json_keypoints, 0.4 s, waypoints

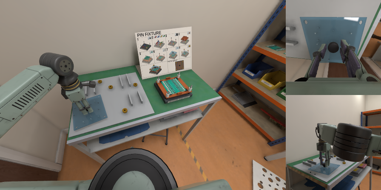R 598 204 61, 0 0 -100, -96 -26 0, 42. Base. Camera 233 -15 503, 66 -13 -74, -19 -98 0
{"arm": {"points": [597.7, 204.6, 180.6, 627.8, 212.4, 60.7, 568.1, 196.0, 60.6]}, "base": [0.0, 0.0, 0.000]}

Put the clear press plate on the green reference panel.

{"arm": {"points": [597.7, 204.7, 180.8, 607.5, 207.0, 60.8, 588.3, 201.7, 60.8]}}
